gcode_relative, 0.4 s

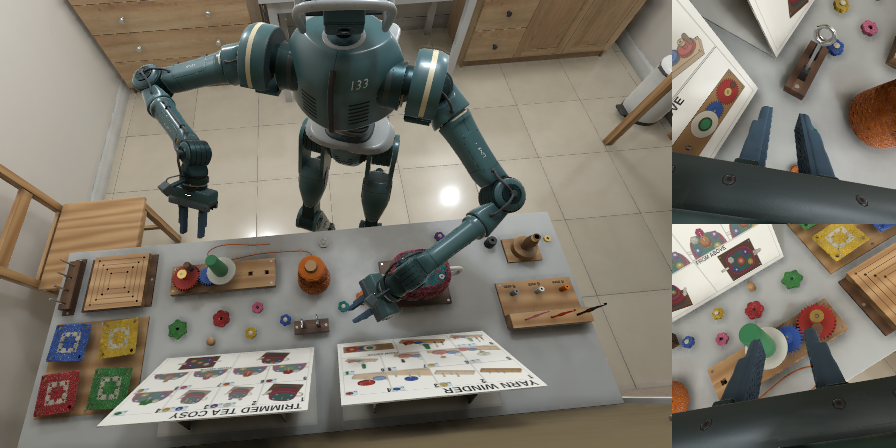R 483 -297 224, 69 -2 -72, -2 -100 1, 40. L 558 169 109, 42 -52 -75, -79 -62 -2, 24. Base. Camera 756 190 1052, -42 -13 -90, -26 96 -2

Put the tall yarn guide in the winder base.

T1 G91 G1 X0.0 Y-0.1 Z0.3
T2 G91 G1 X17.9 Y-31.6 Z-31.8 A0.5 B1.1 C-13.2 S23.8
